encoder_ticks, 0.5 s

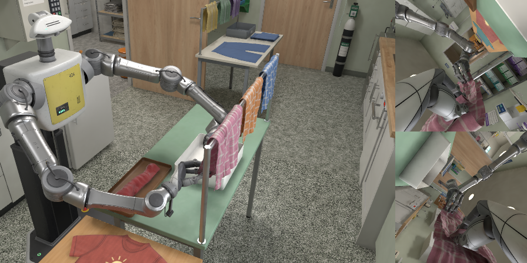R joints 51 33 -55 55 4 51 -26, 830 -82 1068, 83 54 14, -56 81 20, 0, tips 17 44 135, 24 54 136, 5 52 136, -12 52 131. L joints 75 38 -94 41 -139 -64 152, 836 90 1054, 83 -55 12, 56 81 -17, 0, tips 17 -42 135, 26 -53 135, 7 -53 136, -12 -51 131. Torso joints 765. Base. Camera 1170 -1041 1847, -32 80 -51, 92 39 4
2634,2425,1418,2672,2094,2627,1747,0,17,44,135,24,54,136,5,52,136,-12,52,131,2896,2482,980,2518,464,1319,3773,0,17,-42,135,26,-53,135,7,-53,136,-12,-51,131,765,0,0,2048

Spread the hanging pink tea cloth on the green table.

2631,2427,1419,2680,2093,2622,1747,0,21,73,121,21,36,128,5,43,130,-12,52,131,2896,2486,979,2527,466,1322,3769,0,21,-71,121,20,-37,128,6,-42,131,-12,-52,131,765,0,0,2048
